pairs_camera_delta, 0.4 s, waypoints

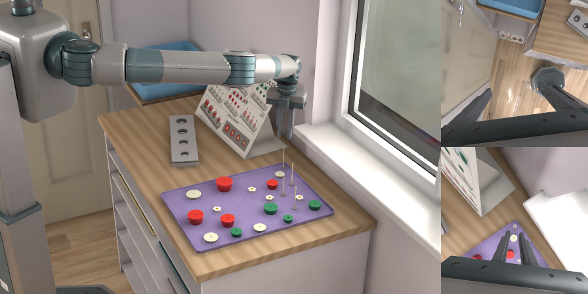R 222 -44 2257, 0 86 51, 94 17 -29, 24. L -734 -514 2504, 1 87 50, 73 34 -60, 128. Base. Camera 1238, -1 -86 -50

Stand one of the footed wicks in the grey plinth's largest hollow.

R: position x=+3 y=+9 z=+5 rotation rx=-0.1 ry=+0.3 rz=-0.4 | L: position x=-1 y=+0 z=+0 rotation rx=-0.1 ry=+0.0 rz=+0.0 | base forward=+0 left=+0 turn_left=+0.0
